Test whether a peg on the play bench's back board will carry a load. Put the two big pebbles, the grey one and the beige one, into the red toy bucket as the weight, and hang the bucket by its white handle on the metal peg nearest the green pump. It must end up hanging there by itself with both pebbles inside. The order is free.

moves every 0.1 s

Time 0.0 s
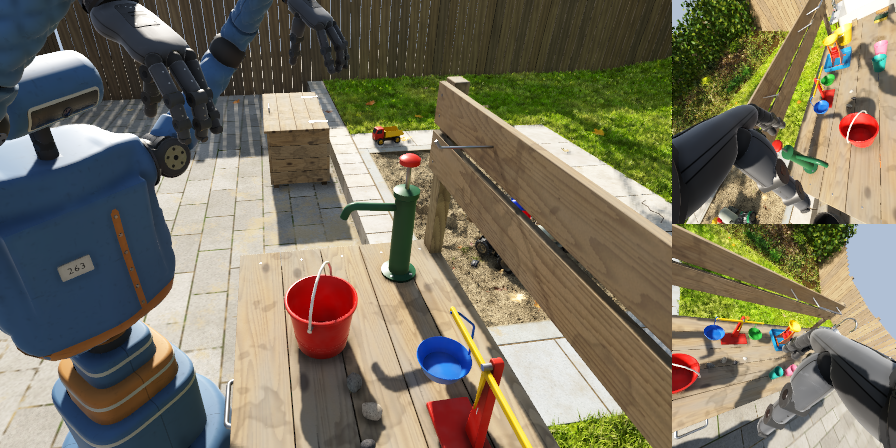C534 R447547385500600500581500442096t517487622i529606624m506607625r482607621e369551394 L485554498500600500419500559096t517513622i529394623m506393625r482393621e424557551

R497500500 L498498500
Lm500502500
Lm500519499r501511502
Lm500544486r504542495
Li500501500m500555464r505563468
Lm500542457r504552450
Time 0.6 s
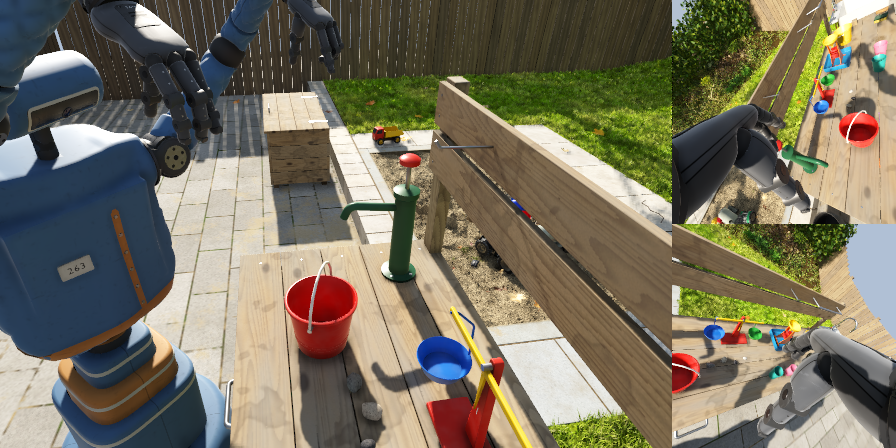C534 R446547385499600500581500442096t517487622i529606624m506607625r482607621e369551394 L485554498500600500419500559076t517513622i529395624m506446601r487448604e424557551

Lm500519469r501525456
hold
L498499499m500502493r500501493
Li500501501m500500495r500499495
L498501498t500494502i499511502
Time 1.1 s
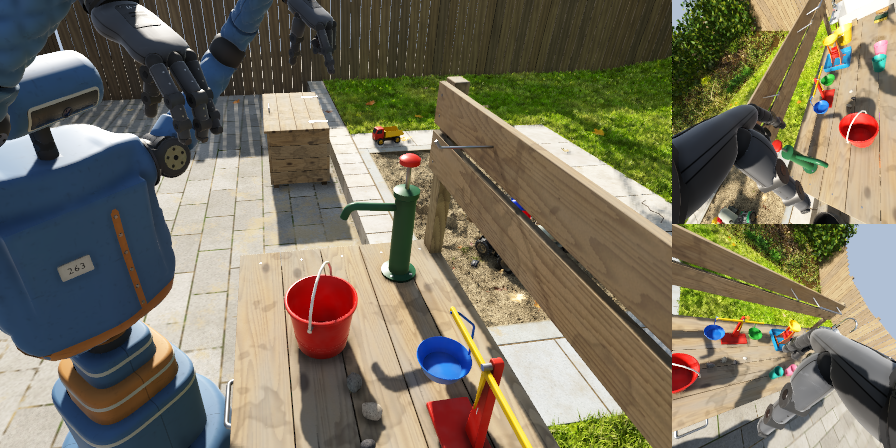C534 R447547385499600500581500442096t517487622i529606624m506607625r482607621e369551394 L485554498500600500419500559071t517513622i529396624m506456576r487460568e424557551

R497499499 L498505496t500489502i498517500
L498505495t500488502i499514499
Lt500489499i499510492
Lt500491494
Lt500490490i500503493
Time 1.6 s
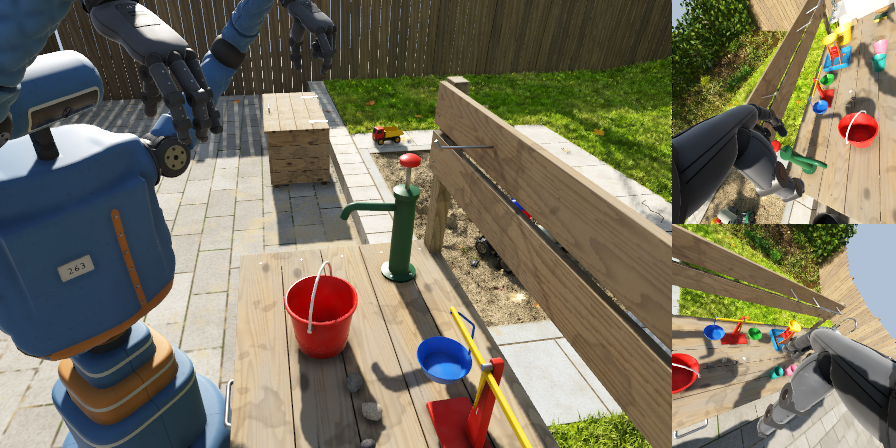C534 R447547385499600500581500442096t517487622i529606624m506607625r482607621e369551395 L485556496500600500419500559043t517495621i527416618m506456575r487460567e425558551

Lt500495493i500503494
Lt500496493
L498498500t500498500i500503499r500500499
L497497500t500499498i500500499
Lt500499498
L497497499
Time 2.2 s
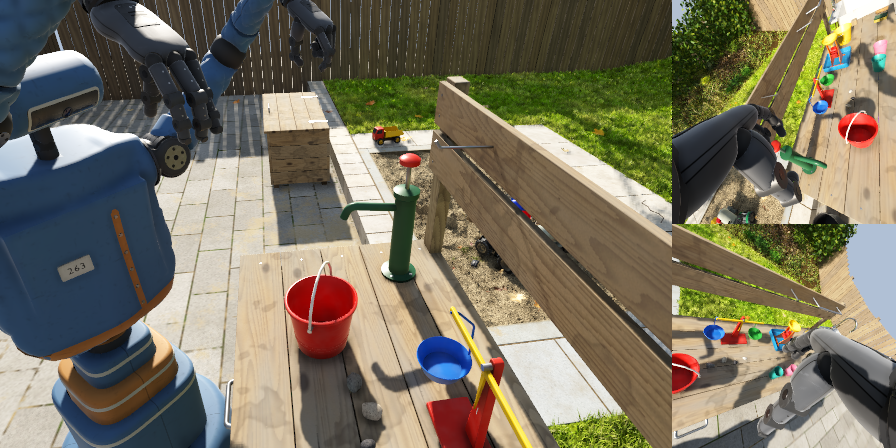C534 R447547385499600500581500442096t517487622i529606624m506607625r482607621e369551395 L485555496500600500419500559035t517489613i527419613m506456575r487460566e424558551

Lr500500501
hold
L498499500
L498500501
L499504504499498501500
L500509509498496504500
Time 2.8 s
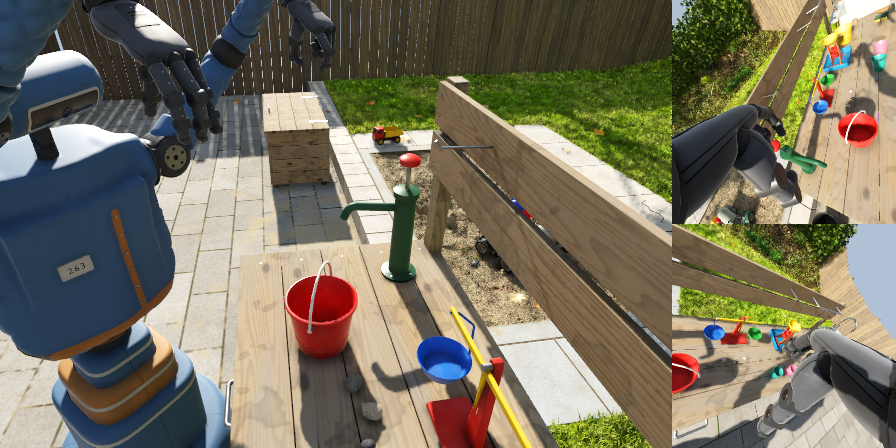C534 R447547385499600500581500442096t517487622i529606624m506607625r482607621e369551395 L485556497499600499418500558035t517489612i527419613m506456575r487460567e424559552

L500515514497495506500
L500522517497493508500e502515512
Re500501495 L501528518497491510500e501518514
L501534518496491511500e503523516
L501539517496490512500e505527516
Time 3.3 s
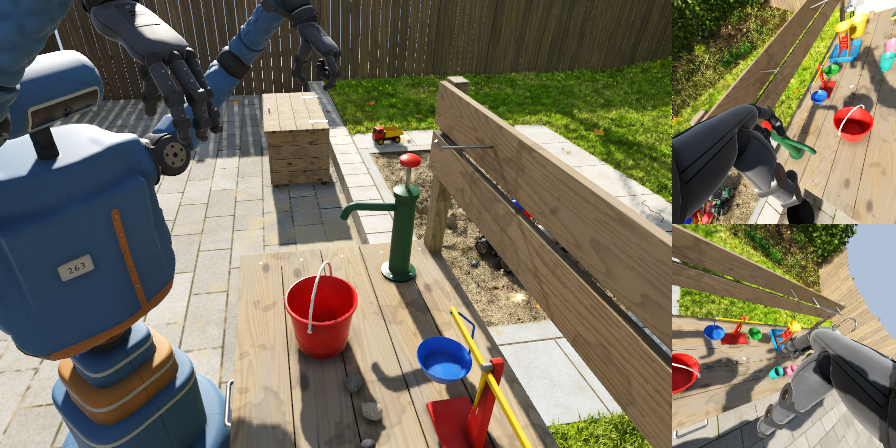C534 R446547385499600500581500442096t517487622i529606624m506607625r482607621e369551395 L485570506483598492412489546035t517489612i527419613m506456575r487460567e425568560

L502544515496489512500e507531515
L503547511497488512500e508534513
Re500500496 L504548505498488510500e509534510
L506548499499489508500e510534507
Re500501497 L507547492500489505500e512534503
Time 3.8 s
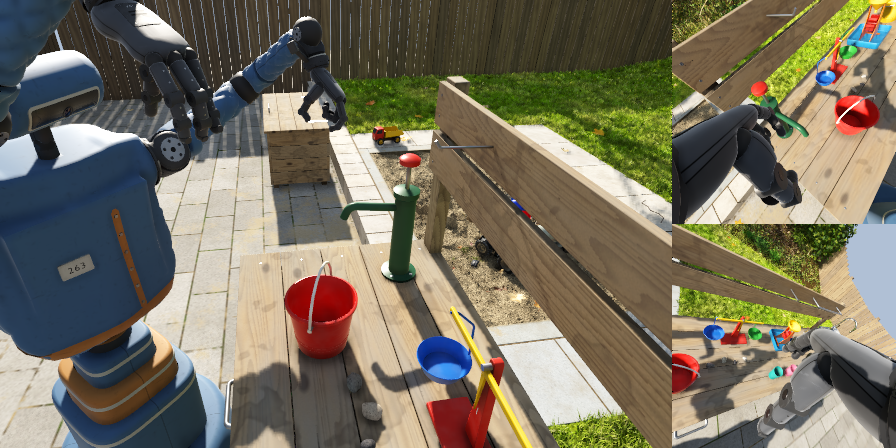C534 R447547385499600500581500442096t517487622i529606624m506607625r482607621e370551396 L487594510468593481408474529035t517489612i527419613m506456575r487460567e430588567

L509546487502489502500e514533500
L509541480502491499500e516531496
L508537473502492497500e518530492
L508531467501493494500e520528488
Re500501496 L506525461501495492500e521525485
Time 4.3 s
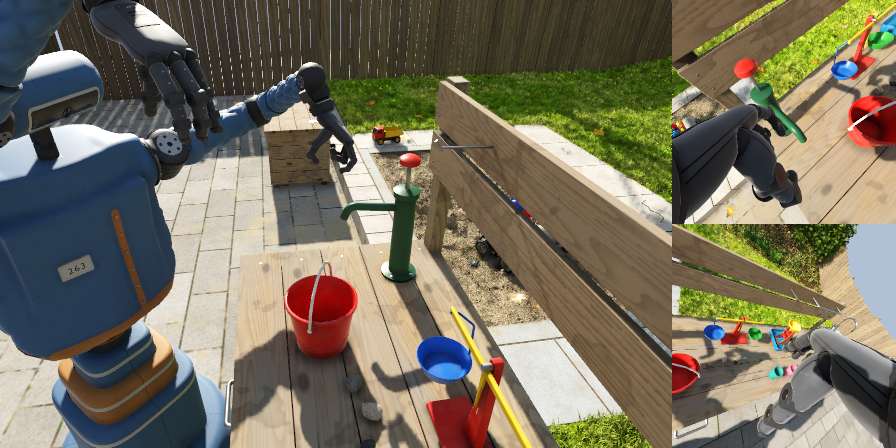C534 R447547385499600500581500442096t517487622i529606624m506607625r482607621e370552397 L494619497473593477404474510035t517489612i527419613m506456575r487460567e438604564

L503518456500498490500
L499511452499499489500e523516480
L496507452498500489500e521512479
L494500453497501488500e520507478
L491497455497502488500e518504478
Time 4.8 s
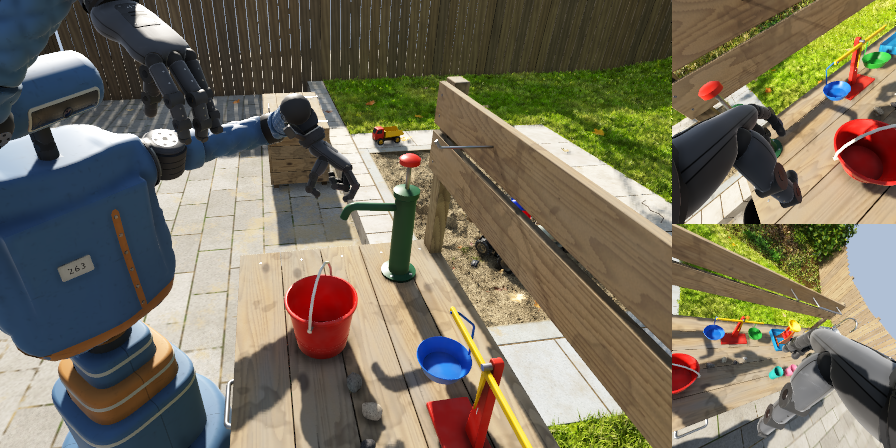C534 R447547385499600500581500442096t517487622i529606624m506607625r482607621e370551396 L495626472492596475401494509035t517489612i527419613m506456575r487460567e450612553

L488494458496503488500e516502479
L487492461496504489500e514500481
Re500501495 L487492467496504490500e512498483
L487492472496503491500e509496486
L487492477497503493500e508496487
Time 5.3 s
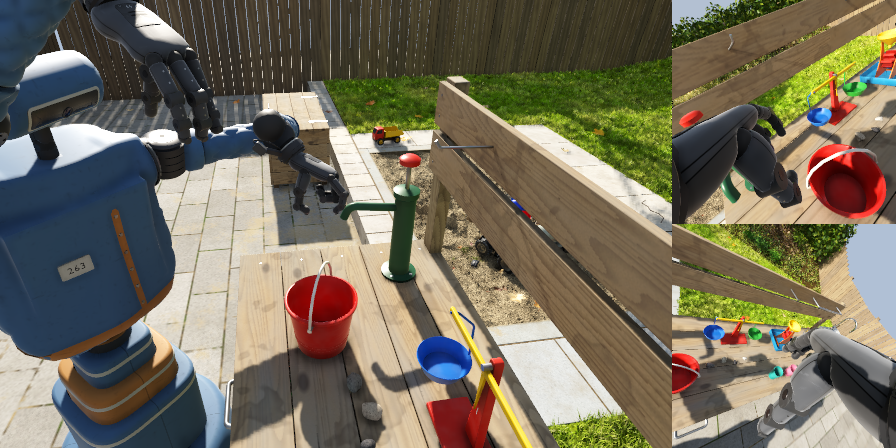C534 R447547385499600500581500442096t517487622i529606624m506607625r482607621e369551394 L490623451510594468402515515035t517489612i527419613m506456575r487460567e457611543

L490493483498503495500e506498490
L493495490498502497500e503498495
L495497495
L497498498499500499500
hold
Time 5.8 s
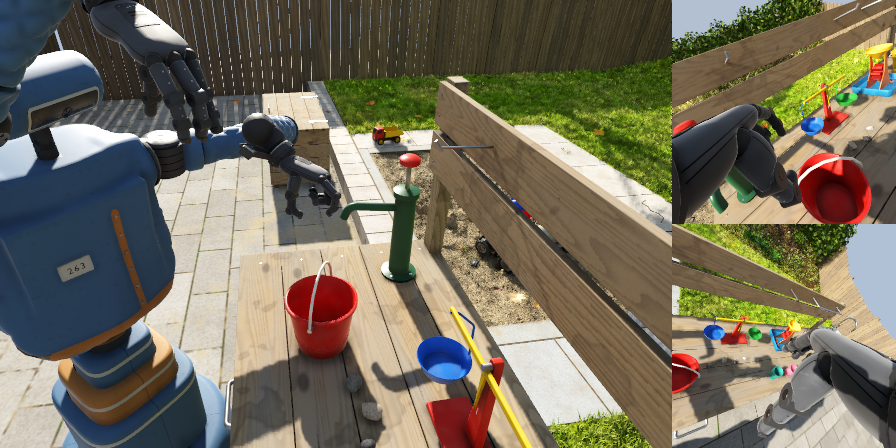C534 R447547385499600500581500442096t517487622i529606624m506607625r482607621e369551395 L487621446514593465404521517035t517489612i527419613m506456575r487460567e458610541

hold
hold
L500508497t500496496i500505496
L502520492t500495496
L504531488501500500500i500505497
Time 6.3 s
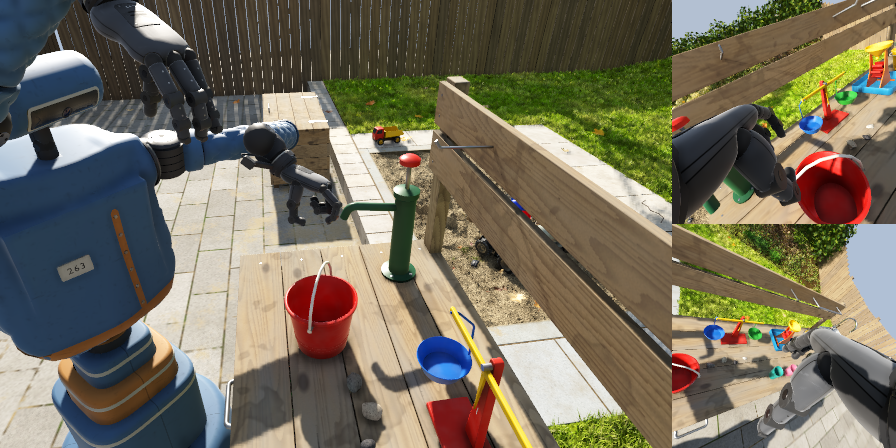C534 R447547385499600500581500442096t517487622i529606624m506607625r482607621e369551395 L488627444514593465404521517029t517485609i527423609m506456575r487460567e459612540

L505536486t500496499i500504500
L504535486t500494499i500505500
L503531488i500505500
L503525490i500505500
L502521492t500498500i500505500
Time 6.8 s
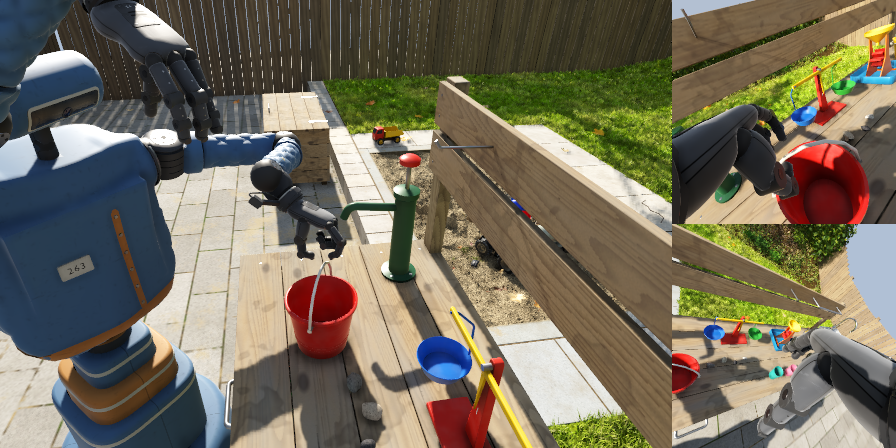C534 R447547385499600500581500442096t517487622i529606624m506607625r482607621e369551395 L491645437514593466404521517019t518478607i526430609m506456575r487460567e460619536

L501518493i500505500
L501514494t500498500i500505500
L500507496t500497500i500505500
Lt500496500i500505500
Lt500496500i500505500
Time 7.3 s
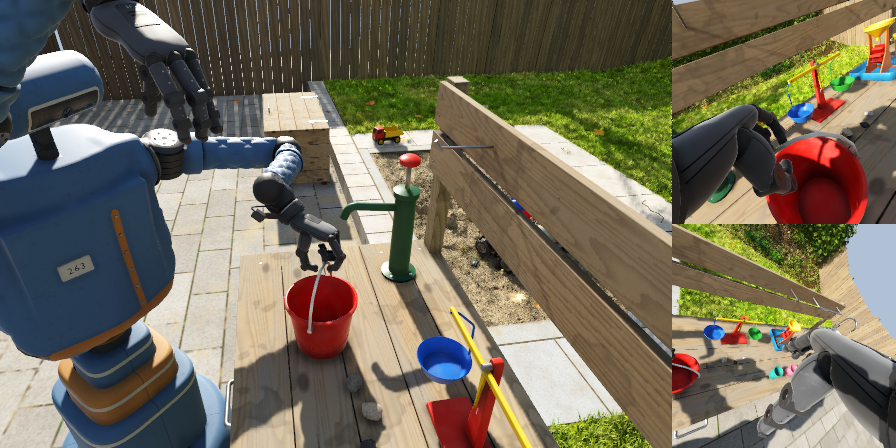C534 R447547385499600500581500442096t517487622i529606624m506607625r482607621e369551395 L492650435514593466404521517011t518474608i525438609m506456575r487460567e461622534

Lt500496500i500505500
Lt500496500i500505500
Lt500496500i500505500
Li500505500
Lt500497500i500505500
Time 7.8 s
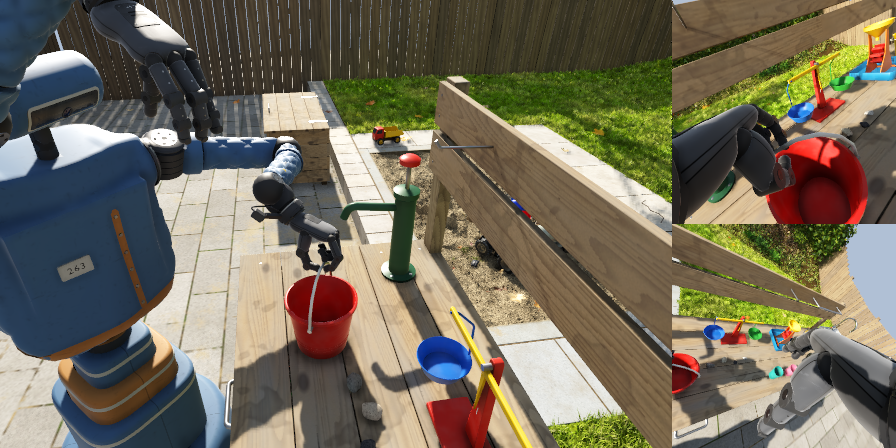C534 R447547385499600500581500442096t517487622i529606624m506607625r482607621e369551395 L492650435514593466404521517002t518469608i525446609m506456575r487460567e461622534

Lt500496500i500505500
Lt500495500
Lt500495500
Lt500495500
Lt500495500
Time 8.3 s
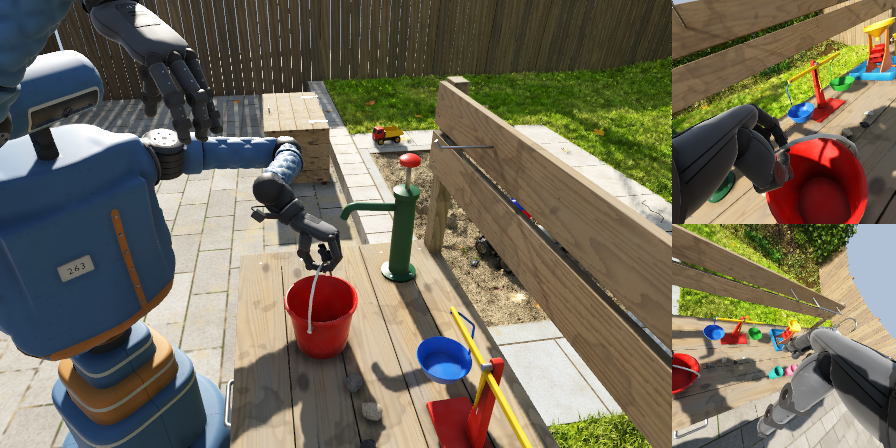C534 R447547385499600500581500442096t517487622i529606624m506607625r482607621e369551395 L492651435514593466404521517000t518463608i524449609m506456575r487460567e461622534

Lt500499499i500502499r500500499
L499497500t500498498i499505497m500500498r500500498
L499488500t501496496i500507495m500500497r500500497e502493498
Re500501497 L500478500500499500500m500500497r500500497
L503470502500498500500t501493497i500505497m500500497r500500497
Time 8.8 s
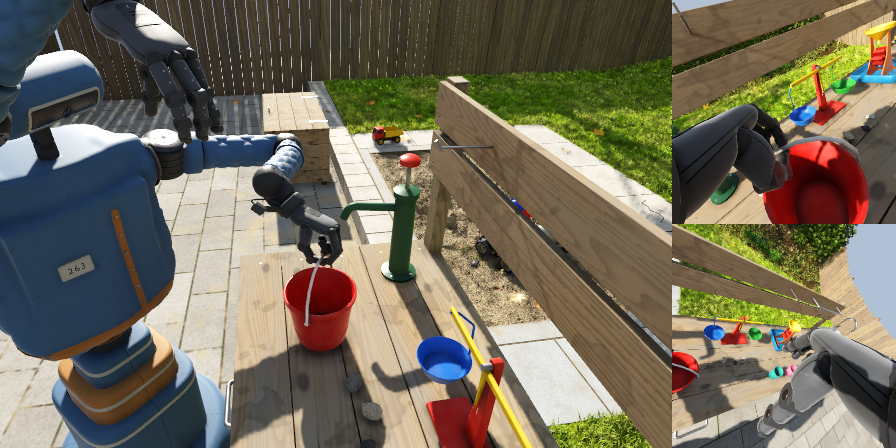C534 R447547385500600500581500442096t517487622i529606624m506607625r482607621e369551395 L492645435515593466404521516000t517462607i524452608m506456572r487460564e461620534

L507465503500496500500t501494498m500500497r500500497
L515462506500492499500m500500497r500500497
L522460508500489498500t501494498m500500497r500500497
L525458509500487498500m500500497r500500497
L527457510500486498500m500500497
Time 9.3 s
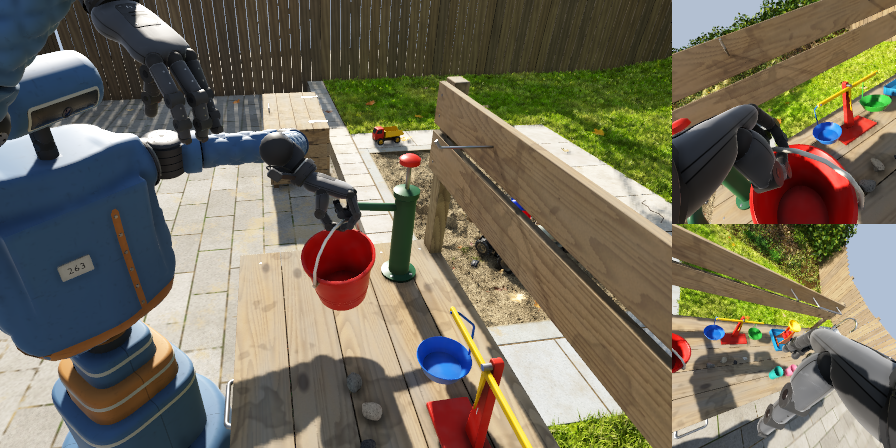C534 R447547385499600500581500442096t517487622i529606624m506607625r482607621e369551395 L504624440522593469403523498000t517460607i524452608m506455567r487460559e464614529

L527457510501485498500i500504497m500500497r500499498
L527458510501485498500i500502498e506481479
L527458510500485498500t502496499r500499499e505479480
L528457511500485498500r500499500
L528457511500486498500t502495498i500504497r500499499
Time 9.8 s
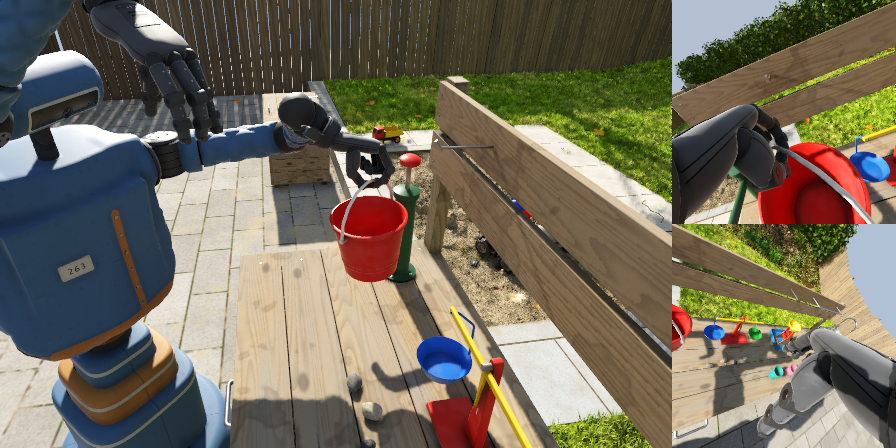C534 R447547385499600500581500442096t517487622i529606624m506607625r482607621e369551396 L521601446532592478408525471000t516460607i524451608m506455564r487458558e467603518

L527457510500486497500i499507496
L526458509501486497500m500500499
L526459509501486498500t502496498i500504497
L526464509500488498500t502497499i500502498m500500501
L526470508500490497500r500500502
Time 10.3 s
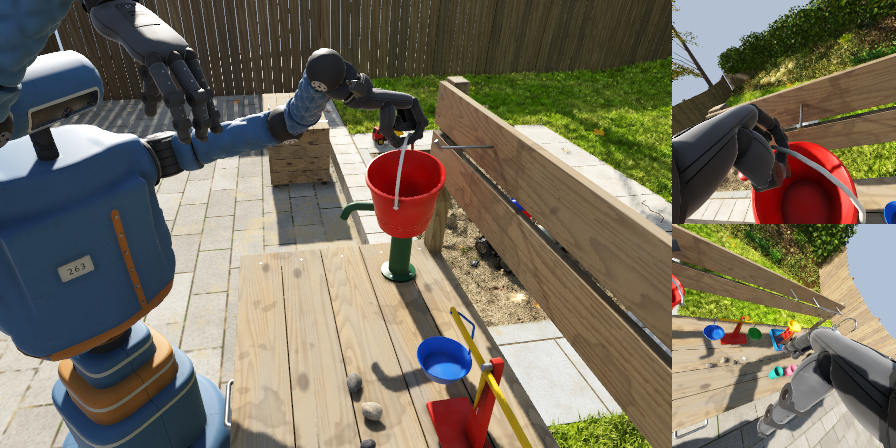C534 R447547385499600500581500442096t517487622i529606624m506607625r482607621e369551396 L536581452539591487418528450000t516459607i524452608m506456564r486458557e466590503

L525479507500493498500t502496498i500504497r500500501
L524486505500495498500
L524494505t502496498i500507496
L522501504m500500499r500500499
L517506503
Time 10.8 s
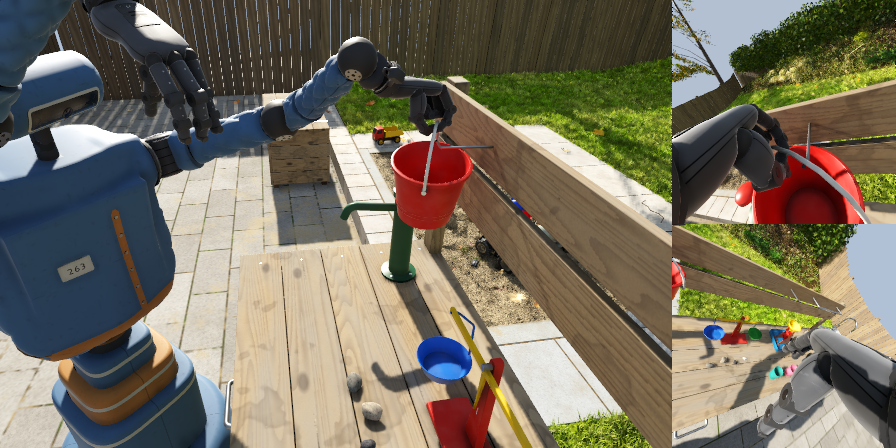C534 R447547385499600500581500442096t517487622i529606624m506607625r482607621e369551396 L550577455541591489422529445000t516460607i524452608m506455565r487458557e464584494

L510509501t502497499i500502498
L504512500i500501499m500500501r500500501e502505501
Re500501493 L500513500m500500502r500501502
L499512501i500502498
L498511500r500500501
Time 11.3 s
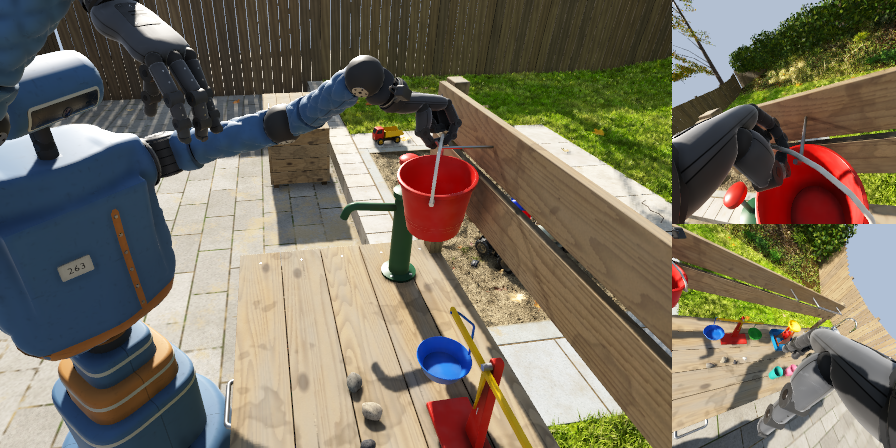C534 R447547385499600500581500442096t517487622i529606624m506607625r482607621e369551394 L553585455541590489422529445000t516459607i524451608m506455566r487459559e465587496

L498506500t502495498i499507496
Lm500500499r500499499
Lt502496498i500504497m500500498r500499498
Lt503495497i500507495
hold
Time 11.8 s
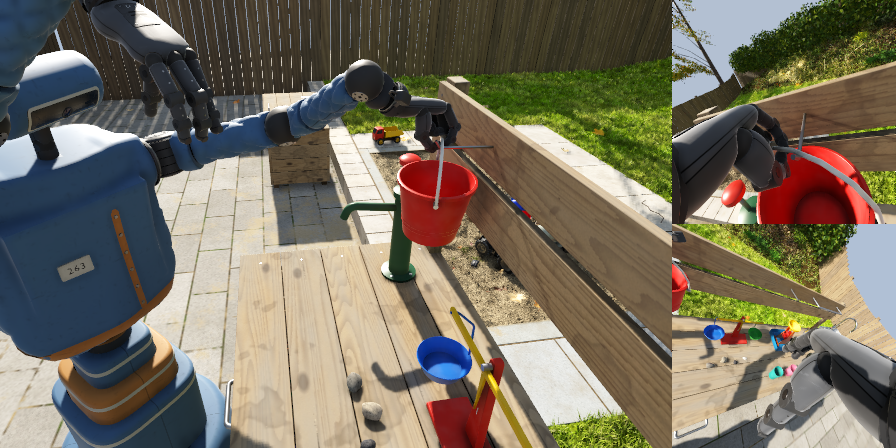C534 R447547385499600500581500442096t517487622i529606624m506607625r482607621e369551394 L553586455541590489422529445000t516460607i524452608m506455564r486457557e466589497

Lt502497498i500502498m500500501r500501501
Lt503495498i500506496
Lm500499500r500500501
Lt503496498i500505496m500500499
Lt502503500i501495499m500501503r500501502
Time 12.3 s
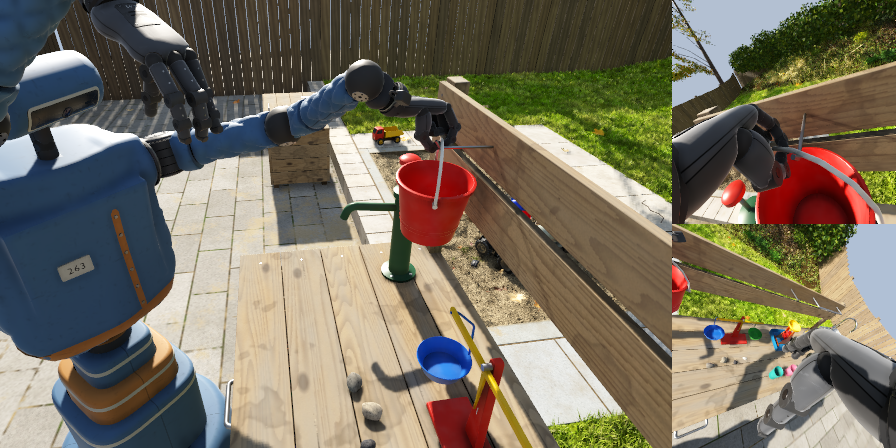C534 R447547385499600500581500442096t517487622i529606624m506607625r482607621e369551394 L553586455541590489422529445000t516460607i524452608m506455565r487458558e466589497

Lt502513501i502482501m500500506r500501505
Lt501518501i502477501m500502508r500501505
Lt500516501m500500507r500500506
Lt500510501r500501504
Lt500504500r500501503
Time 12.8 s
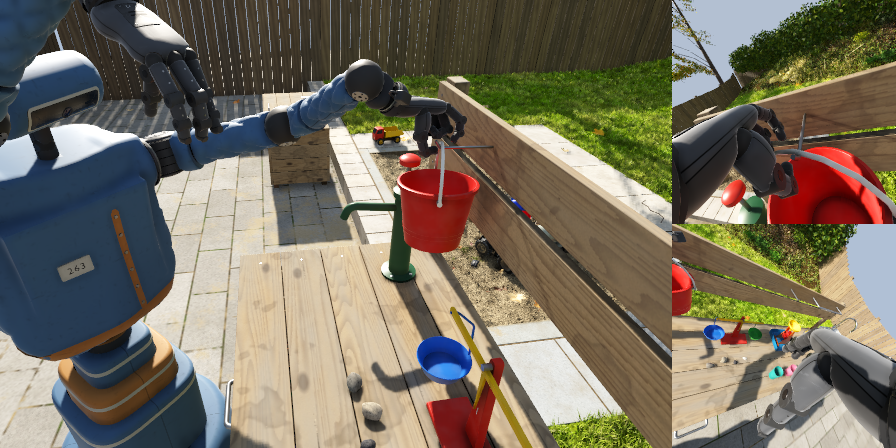C534 R447547385499600500581500442096t517487622i529606624m506607625r482607621e369551394 L553586455541590489422529445020t517479608i526429609m506456574r487459566e466589497

hold
L496495500
L492485501
L487477502
L483475502501501501500
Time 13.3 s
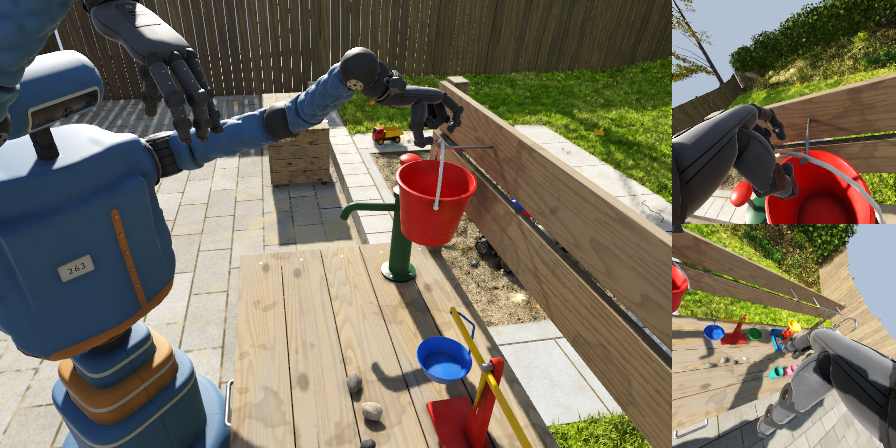C534 R447547385499600500581500442096t517487622i529606624m506607625r482607621e369551394 L549580456541591489422529445021t517479608i526428609m506456575r487460567e465586497

L478477500502504502500
L471481496503508504500
L464487492504511506500
L458492487505513508500
L457497482505514508500
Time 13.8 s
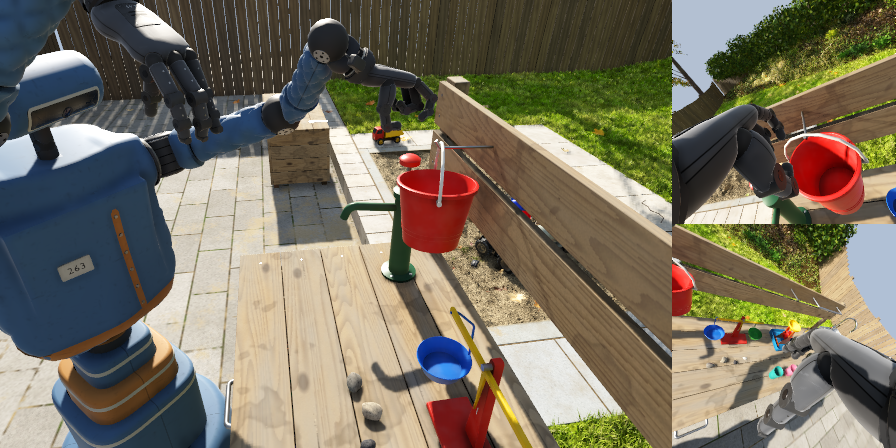C534 R447547385499600500581500442096t517487622i529606624m506607625r482607621e369551395 L531573451530595489410524463021t517479608i526428609m506456575r487460567e464583500

L458505475505513507500e500500497
L461514470505511507500e500503493
L465520467503509506500e501505489
Re501501496 L469523465502507504500e500501490
L472524465502505503500e497495493
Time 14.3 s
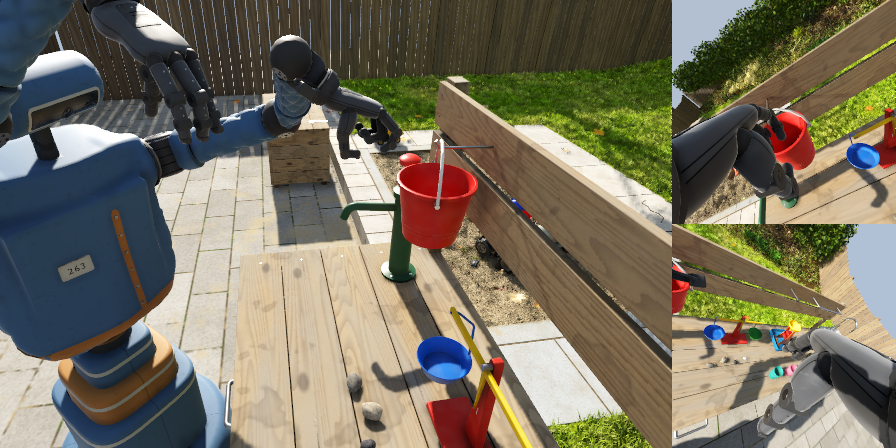C534 R447547385499600500581500442096t517487622i529606623m506607625r482607621e369551395 L513583434519598492403517481021t517480608i526428609m506456575r487460567e464584497

L475522468502504503500e496492493
L482518476501503502500e497494492
L488511485500502501500e498497494
Re500500493 L493504493e499499496
hold
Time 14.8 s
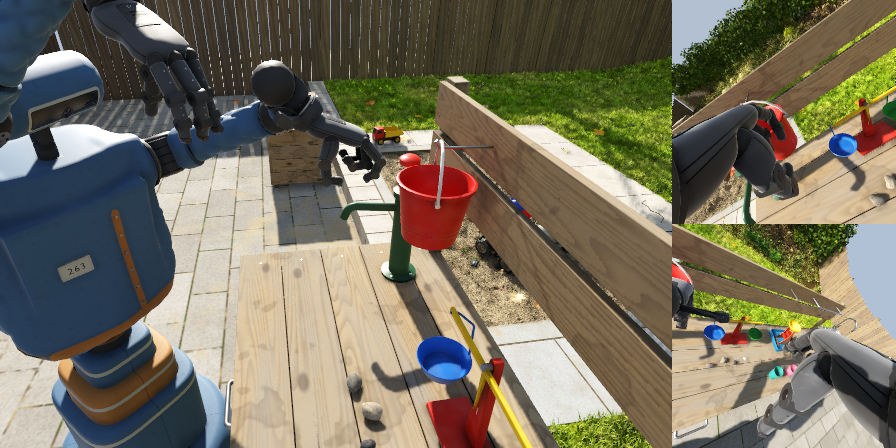C534 R447547385499600500581500442096t517487622i529606624m506607625r482607621e369551395 L506590425516598492402515485021t517480608i526428609m506456575r487460567e463581495

hold
hold
hold
R497502500e502503499 L499500500
R498507499e502508495 L499506499e505518492
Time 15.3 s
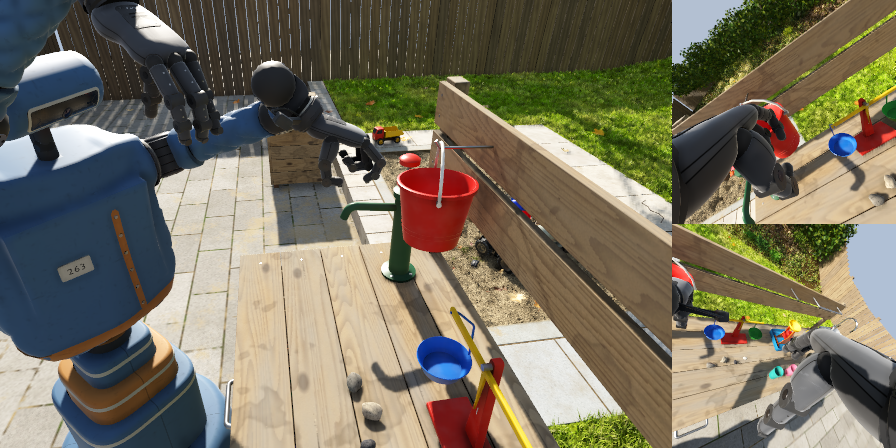C534 R447548385499600500581500442096t517487622i529606623m506607625r482607621e369551394 L506591425516598492402515485021t517479608i526428609m506456575r487460567e463581495

R499514498e502514488 L500514499e509532487
R499521498e501518480 L500521498501500501500e510539487
R498526498e500521474 L500525499e510536491
R497528499501500500500e501522475 L499526499e508528498
R497525500e503522482 L498523500e507521502
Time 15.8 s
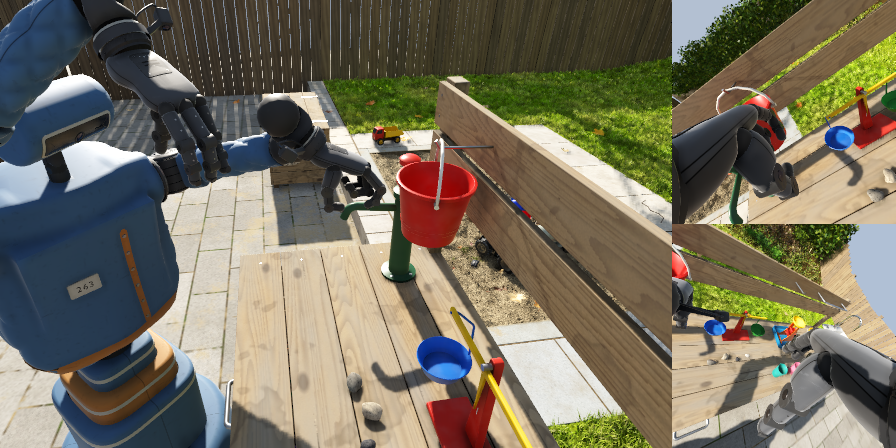C534 R448561384499600501581501442096t517487622i529606623m506607625r482607621e369561382 L507605424515599493402514485021t517480608i526428609m506456575r487460567e468599491

R497520501e504521490 L498519501e506517502
R497519501e505521492 L498518501e505516501
R497521500e505522490 L498520500e506517501
R497521499e505522490 L498520500e506518501
R497520500e504521491 L497519500e506517501
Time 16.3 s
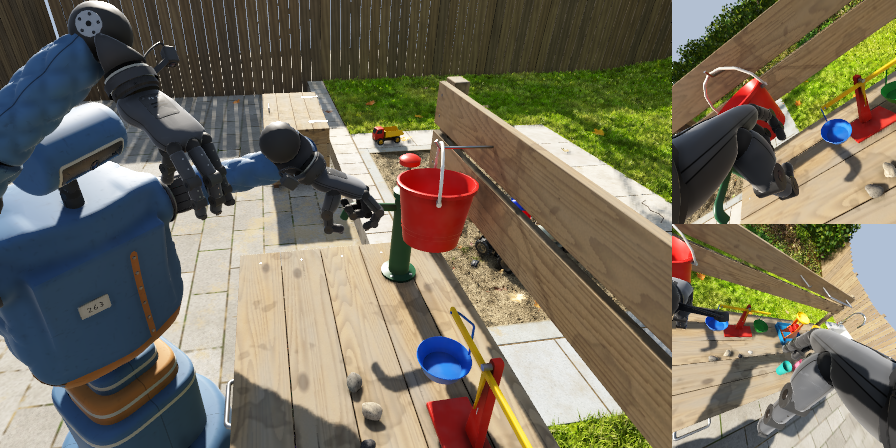C534 R447573384499600501581501442096t517487622i529606623m506607625r482607621e370572376 L507617424515599493402514485021t517480608i526428609m506456575r487460567e471609493

R496516501e504519495 L497515501e505515501
R495509502e504516500 L497508501e504512500
R495502503499500500500e502509503 L496501502e502505500
L496498501500500499500
hold
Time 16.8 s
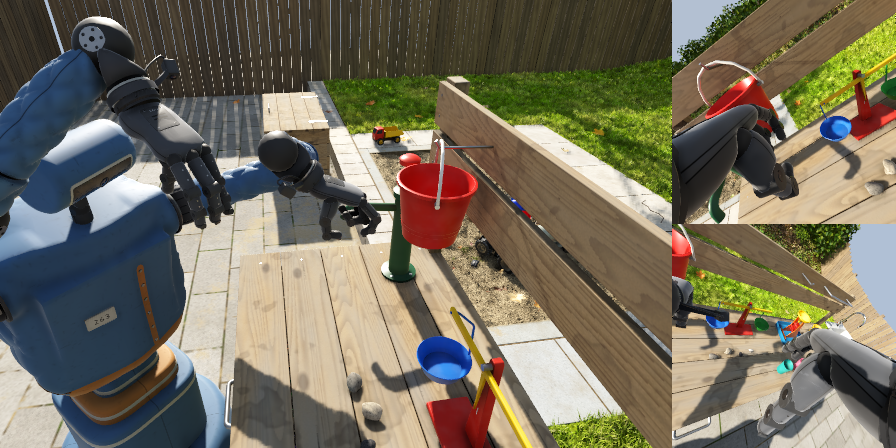C534 R446576385499600500581500442096t517487622i529606623m506607625r482607621e370578375 L506620425516598493402515485021t517480608i526428609m506456575r487460567e473613494

L499500499
hold
hold
hold
hold
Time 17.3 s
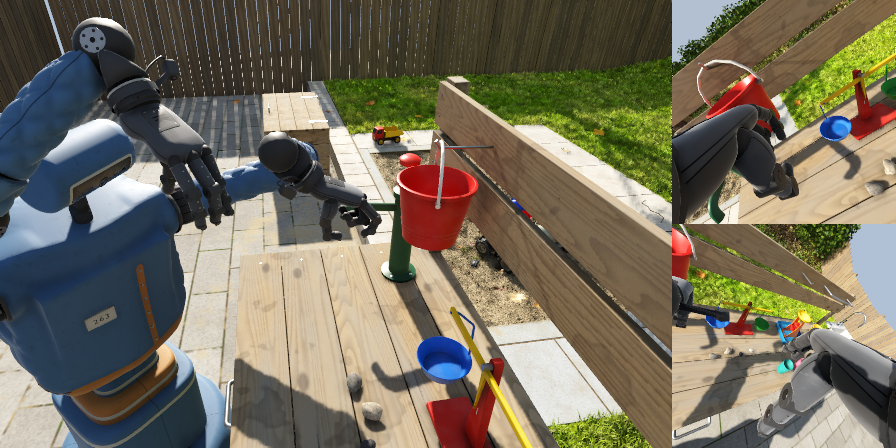C534 R446577385499600500581501442096t517487622i529606623m506607625r482607621e371578375 L506620425516598493402515485021t517480608i526428609m506456575r487460567e473613494

L499510495500502501500e500501502
L500524489501504502500e500500501
L501535484502504502500e499498501
L501541481502505503500e501503496
L500543481502506504500e504512493
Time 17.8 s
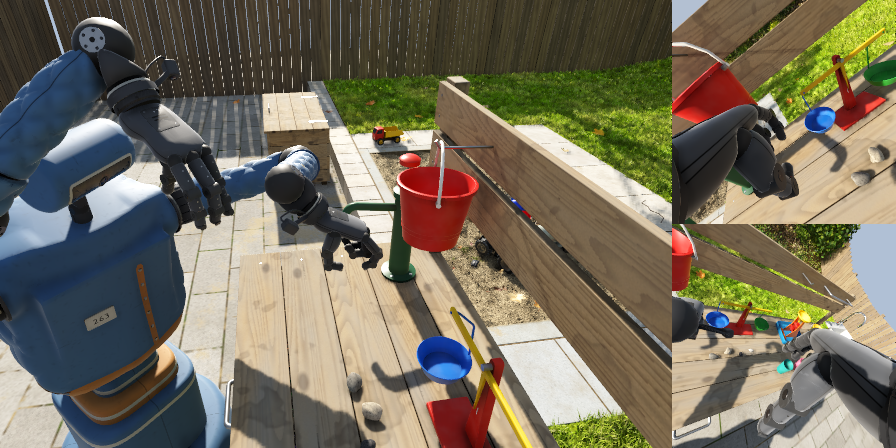C534 R446577385499600500581500442096t517487622i529606623m506607625r482607621e371577375 L507637417511599495401511493021t517480608i526428609m506456575r487460567e473613495

L500545480502506503500e506519489
L501545479502506503500e506522488
L501545479502507503500e505521486
L501544480501506503500e504521487
L501544480501506503500
